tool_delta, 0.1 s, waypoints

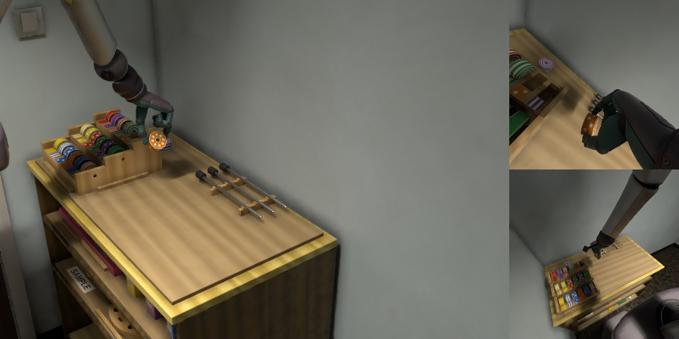R -250 628 1385, 0 100 -7, 76 5 65, 27, tips 15 17 124, 15 73 125, 6 44 66, -10 42 59, -22 41 53. Base. Camera 784, 0 46 89, 100 0 0

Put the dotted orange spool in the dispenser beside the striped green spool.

R603522465498537499485t500507499i501494499m500500500r501499501l500500501 B500499500
